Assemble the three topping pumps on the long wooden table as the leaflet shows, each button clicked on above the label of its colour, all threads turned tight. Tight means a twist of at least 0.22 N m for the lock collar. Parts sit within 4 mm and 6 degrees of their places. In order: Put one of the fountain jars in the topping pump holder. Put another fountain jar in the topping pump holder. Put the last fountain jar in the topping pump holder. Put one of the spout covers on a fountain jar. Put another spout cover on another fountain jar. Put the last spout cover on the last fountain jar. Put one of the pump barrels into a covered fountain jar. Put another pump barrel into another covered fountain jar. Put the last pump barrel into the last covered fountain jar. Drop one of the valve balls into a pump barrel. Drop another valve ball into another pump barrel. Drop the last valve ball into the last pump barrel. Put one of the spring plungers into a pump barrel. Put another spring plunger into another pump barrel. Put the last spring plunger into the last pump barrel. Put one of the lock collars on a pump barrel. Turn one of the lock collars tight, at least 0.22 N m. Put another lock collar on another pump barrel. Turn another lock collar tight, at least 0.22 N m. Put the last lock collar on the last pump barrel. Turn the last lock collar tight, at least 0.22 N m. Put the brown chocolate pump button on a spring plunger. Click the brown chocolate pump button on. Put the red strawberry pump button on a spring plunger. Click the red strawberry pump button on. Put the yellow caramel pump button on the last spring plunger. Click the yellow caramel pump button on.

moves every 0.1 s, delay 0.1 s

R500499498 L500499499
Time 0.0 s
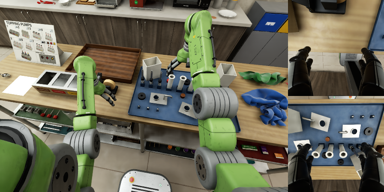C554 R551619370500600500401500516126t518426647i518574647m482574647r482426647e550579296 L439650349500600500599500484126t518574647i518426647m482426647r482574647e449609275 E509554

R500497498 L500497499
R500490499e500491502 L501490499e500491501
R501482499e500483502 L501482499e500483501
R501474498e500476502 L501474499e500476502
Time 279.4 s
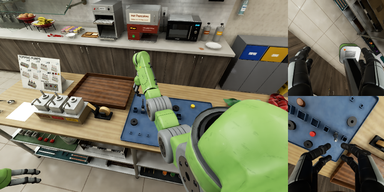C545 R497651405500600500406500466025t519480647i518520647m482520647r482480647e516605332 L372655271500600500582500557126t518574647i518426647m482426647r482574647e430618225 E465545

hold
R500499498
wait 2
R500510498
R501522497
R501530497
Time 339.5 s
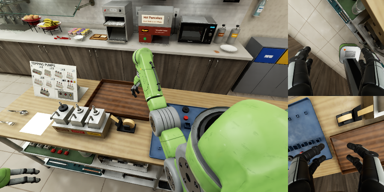C545 R505636384499600500409499541057t518463647i518537646m482537646r482463646e522600314 L372653271500600500582500557126t518574647i518426647m482426647r482574647e429617226 E465545

R567500510500496499500
R567499507500496499500
R567499503500495499500
R567499500500495499500
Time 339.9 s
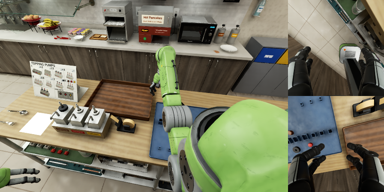C545 R528636387499600500407499536057t518463647i518537646m482537646r482463646e530599315 L372653271500600500582500557126t518574647i518426647m482426647r482574647e429617226 E465545

R567499496501495499500
R567499492501496499500
R567499488500496499500
R566499487500495499500
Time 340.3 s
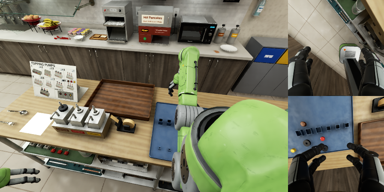C545 R559636385499600500404499529057t518463647i518537646m482537646r482463646e544598314 L372653271500600500582500557126t518574647i518426647m482426647r482574647e429617226 E465545

R566499489500495499500
R565499491500496499500
R566499495500496499500
R566502499500496499500e532483509 Le499501501
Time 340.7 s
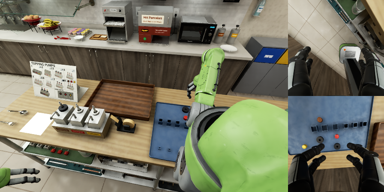C545 R587636382500600500403500522057t518463647i518537646m482537646r482463646e556595315 L372653271500600500582500557126t518574647i518426647m482426647r482574647e429617226 E465545

R562513501501497499500e532491511
R554527501501497499500e529506510 Le499500501
R538545500
R522555500501499499500
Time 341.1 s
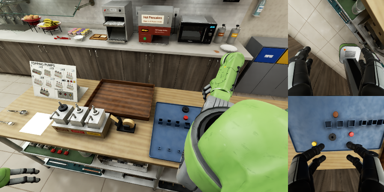C545 R609645383499600499402499518057t518463647i518537646m482537646r482463646e568594319 L372652271500600500582500557126t518574647i518426647m482426647r482574647e429616226 E465545

R508562500
R501560499
R497550499
R497538499
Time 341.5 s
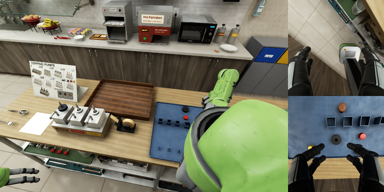C545 R611669383499600499402500518057t518463647i518537646m482537646r482463646e569606319 L372653271500600500582500557126t518574647i518426647m482426647r482574647e429616226 E465545

R498523500
R498513499
R499505499
hold
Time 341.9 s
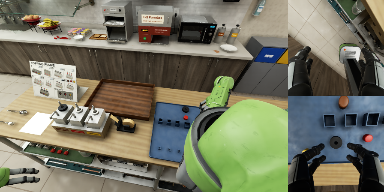C545 R611676383500600499402500518057t518463647i518537646m482537646r482463646e569609319 L372652271500600500582500557126t518574647i518426647m482426647r482574647e429616226 E465545

hold
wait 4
R498499498
hold
hold
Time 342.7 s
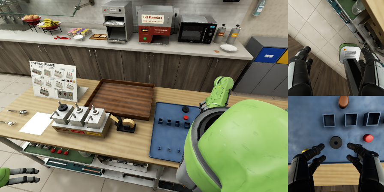C545 R610677383500600500402500518057t518463647i518537646m482537646r482463646e568610318 L372653271500600500582500557126t518574647i518426647m482426647r482574647e429616226 E465545

hold
hold
hold
R501511498
R502524498e502503502
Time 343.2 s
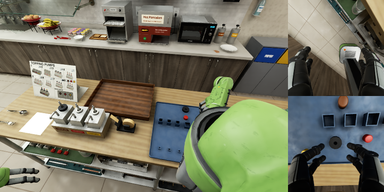C545 R611677383500600500402500518057t518463647i518537646m482537646r482463646e568610318 L372653271500600500582500557126t518574647i518426647m482426647r482574647e429616226 E465545

R501534498
R500533499
R499528499
R500519499
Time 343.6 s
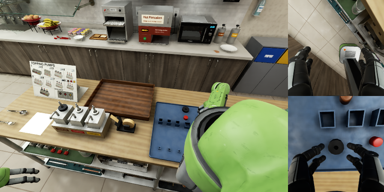C545 R611690383500600499402500518057t518463647i518537646m482537646r482463646e570612320 L372653271500600500582500557126t518574647i518426647m482426647r482574647e429616226 E465545

R500511499
R500506498
R500501499
hold
